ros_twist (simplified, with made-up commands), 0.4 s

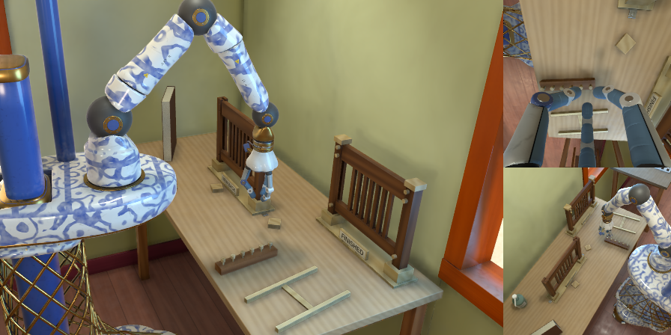R 472 -13 880, -1 0 -100, 95 -31 -1, 22, tips 0 -19 147, 16 10 146, -16 10 146. Base. Camera -12 -1296 1635, 30 85 -44, 95 -32 4

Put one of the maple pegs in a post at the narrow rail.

twist: {linear: {x: -0.018, y: -0.113, z: -0.193}, angular: {x: 0.00, y: -0.02, z: 0.08}}
gripper: {position: 0.022}
thumb: {thumb_x: 0.000, thumb_y: 0.000, thumb_z: 0.000}
index: {index_x: 0.000, index_y: 0.000, index_z: 0.000}
middle: {middle_x: 0.000, middle_y: 0.000, middle_z: 0.000}
cmd_vel: {linear: {x: 0.000, y: 0.000}, angular: {z: 0.000}}
